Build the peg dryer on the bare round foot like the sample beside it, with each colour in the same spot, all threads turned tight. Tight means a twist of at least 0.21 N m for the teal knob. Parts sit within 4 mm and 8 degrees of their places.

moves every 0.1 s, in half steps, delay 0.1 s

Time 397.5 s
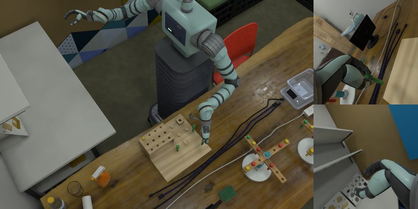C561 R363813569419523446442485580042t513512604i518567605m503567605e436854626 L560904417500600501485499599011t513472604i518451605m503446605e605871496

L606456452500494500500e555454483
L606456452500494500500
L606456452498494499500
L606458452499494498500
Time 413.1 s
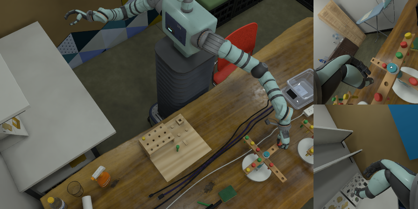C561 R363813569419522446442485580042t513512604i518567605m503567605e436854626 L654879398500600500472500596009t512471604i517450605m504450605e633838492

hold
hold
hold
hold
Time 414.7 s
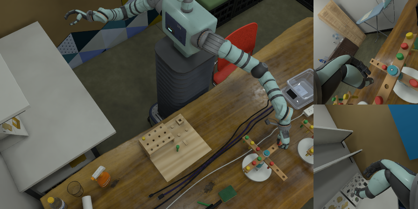C561 R363813569419522446442485580042t513512604i518567605m503567605e436854626 L654879398500600500472500596009t512471604i517450605m504450605e633838492

hold
hold
hold
hold
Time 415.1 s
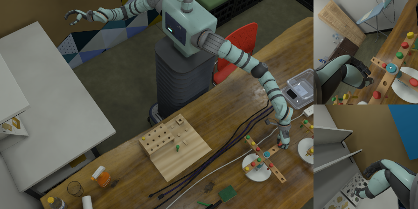C561 R363813569419522446442485580042t513512604i518567605m503567605e436854626 L654879398500600500472500596009t512471604i517450605m504450605e633838492

hold
hold
hold
hold
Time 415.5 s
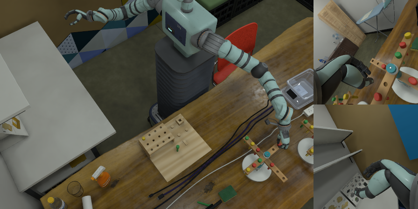C561 R363813569419522446442485580042t513512604i518567605m503567605e436854626 L654879398500600500472500596009t512471604i517450605m504450605e633838492

hold
hold
hold
hold
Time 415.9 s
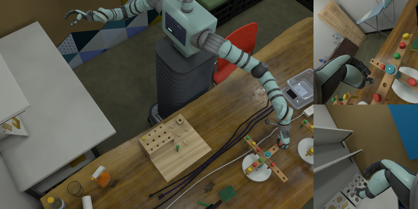C561 R363813569419522446442485580042t513512604i518567605m503567605e436854626 L654879398500600500472500596009t512471604i517450605m504450605e633838492

hold
hold
hold
hold
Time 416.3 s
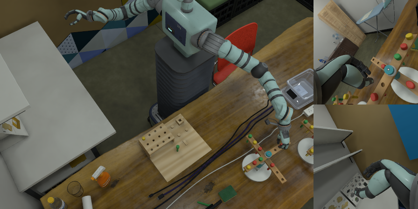C561 R363813569419522446442485580042t513512604i518567605m503567605e436854626 L654879398500600500472500596009t512471604i517450605m504450605e633838492

hold
hold
hold
hold
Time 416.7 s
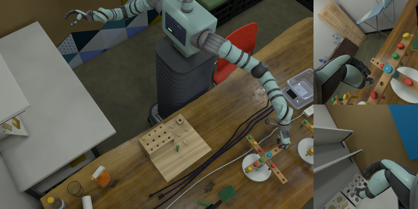C561 R363813569419522446442485580042t513512604i518567605m503567605e436854626 L654879398500600500472500596009t512471604i517450605m504450605e633838492

hold
hold
hold
hold
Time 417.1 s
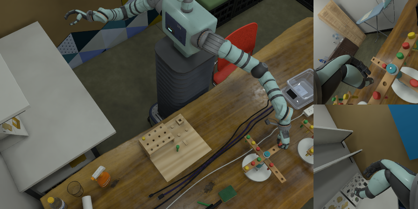C561 R363813569419522446442485580042t513512604i518567605m503567605e436854626 L654879398500600500472500596009t512471604i517450605m504450605e633838492

hold
hold
hold
hold
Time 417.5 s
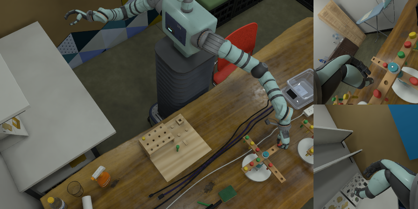C561 R363813569419522446442485580042t513512604i518567605m503567605e436854626 L654879398500600500472500596009t512471604i517450605m504450605e633838492

hold
hold
hold
hold
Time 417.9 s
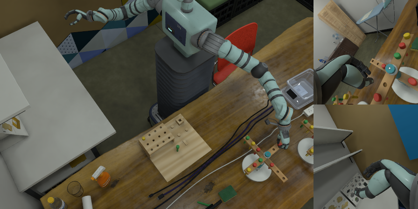C561 R363813569419522446442485580042t513512604i518567605m503567605e436854626 L654879398500600500472500596009t512471604i517450605m504450605e633838492

hold
hold
hold
hold
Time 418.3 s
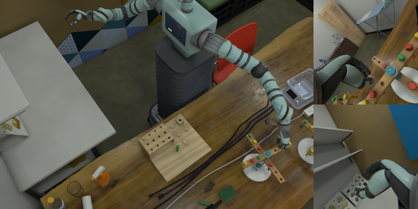C561 R363813569419522446442485580042t513512604i518567605m503567605e436854626 L654879398500600500472500596009t512471604i517450605m504450605e633838492

hold
hold
hold
hold
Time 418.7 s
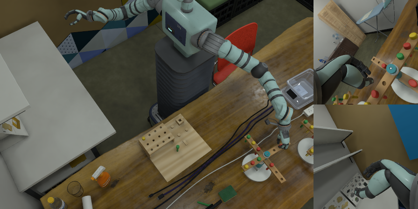C561 R363813569419522446442485580042t513512604i518567605m503567605e436854626 L654879398500600500472500596009t512471604i517450605m504450605e633838492

hold
hold
hold
hold
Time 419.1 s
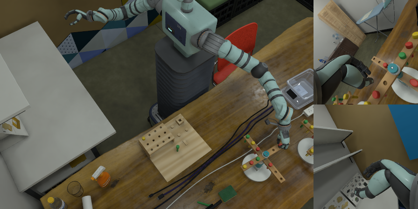C561 R363813569419522446442485580042t513512604i518567605m503567605e436854626 L654879398500600500472500596009t512471604i517450605m504450605e633838492

hold
hold
hold
hold
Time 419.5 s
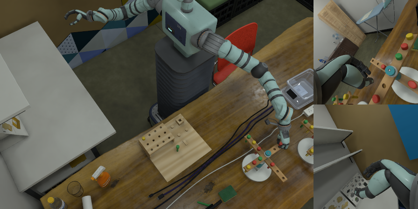C561 R363813569419522446442485580042t513512604i518567605m503567605e436854626 L654879398500600500472500596009t512471604i517450605m504450605e633838492

hold
hold
hold
hold
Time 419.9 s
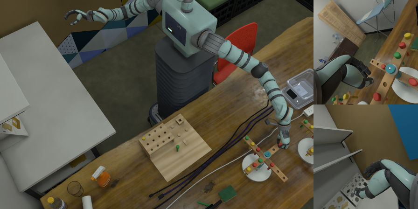C561 R363813569419522446442485580042t513512604i518567605m503567605e436854626 L654879398500600500472500596009t512471604i517450605m504450605e633838492

hold
hold
hold
hold
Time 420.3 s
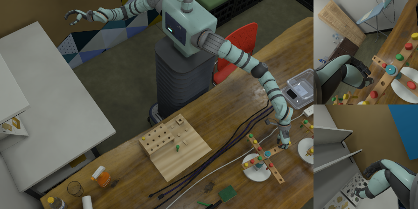C561 R363813569419522446442485580042t513512604i518567605m503567605e436854626 L654879398500600500472500596009t512471604i517450605m504450605e633838492

hold
hold
hold
hold
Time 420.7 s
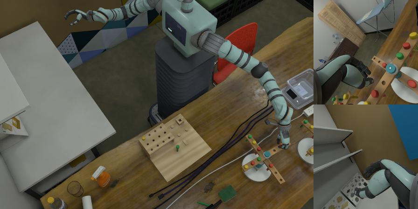C561 R363813569419522446442485580042t513512604i518567605m503567605e436854626 L654879398500600500472500596009t512471604i517450605m504450605e633838492

hold
hold
hold
hold
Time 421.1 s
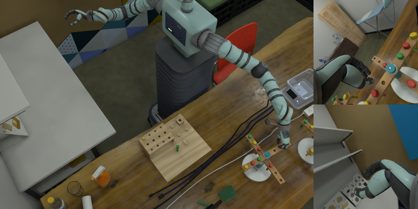C561 R363813569419522446442485580042t513512604i518567605m503567605e436854626 L654879398500600500472500596009t512471604i517450605m504450605e633838492

hold
hold
hold
hold
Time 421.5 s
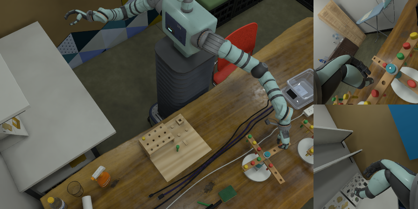C561 R363813569419522446442485580042t513512604i518567605m503567605e436854626 L654879398500600500472500596009t512471604i517450605m504450605e633838492

hold
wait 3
L494498498500486500500t500505500i500495500m500495500
L491502495500472500500t500511500i500489500m500490500
L485506494500460500500t500516500i500484500m500487500
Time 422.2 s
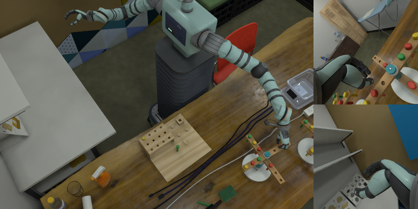C561 R363813569419522446442485580042t513512604i518567605m503567605e436854626 L654880397500600500465500594013t512473604i518448605m504448605e633838491

L481508492500450500500t500518500i500482500m500486500
L480508490500444500500t500515500i500485500m500485500
L482508491500442500500i500491500
L482508491501442498500
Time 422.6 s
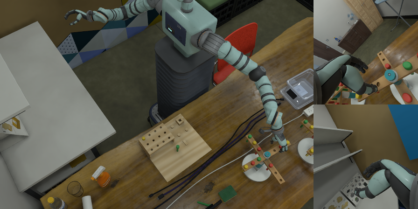C561 R363813569419522446442485580042t513512604i518567605m503567605e436854626 L650882395499600500433499574050t512492604i518429605m504431605e630841488

L481508488501442498500
L481508488500442500500
L482508491500442500500
L481508492500444500500
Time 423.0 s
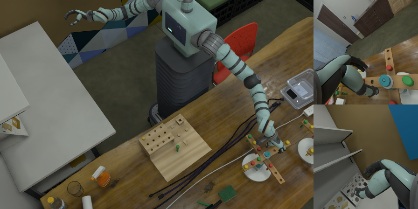C561 R363813569419523446442485580042t513512604i518567605m503567605e436854626 L646885393500600500408499538055t512495604i518427605m504427605e623845478

L481506492501448498500
L485504494501458498500
L490502497500472500500
L496500499498486499500
